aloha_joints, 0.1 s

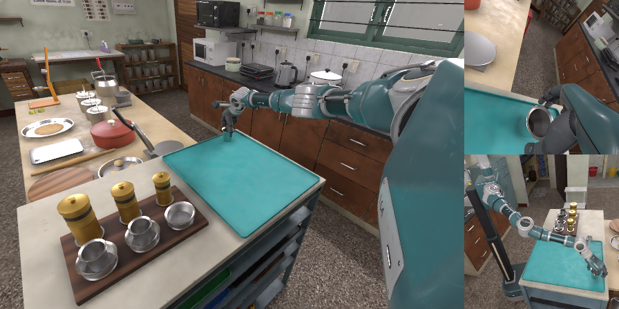R joints 56 52 -55 33 -126 44 -148, 613 -628 61, -1 1 -100, 70 -71 -1, 71, tips 15 4 124, 24 89 125, 6 89 125, -10 40 66, -22 39 59. Torso joints 838. Base. Camera 207 234 559, 33 -76 -56, -90 -43 5
[0.970, 0.903, -0.959, 0.573, -2.193, 0.760, -2.588, 0.73, 0.015, 0.004, 0.124, 0.024, 0.089, 0.125, 0.006, 0.089, 0.125, -0.010, 0.040, 0.066, -0.022, 0.039, 0.059, 0.838, 0.000, 0.000, 0.000]

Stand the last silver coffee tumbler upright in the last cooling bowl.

[0.970, 0.903, -0.960, 0.573, -2.194, 0.760, -2.587, 0.68, 0.015, 0.007, 0.124, 0.024, 0.085, 0.125, 0.006, 0.085, 0.125, -0.010, 0.040, 0.066, -0.022, 0.040, 0.060, 0.838, 0.000, 0.000, 0.000]
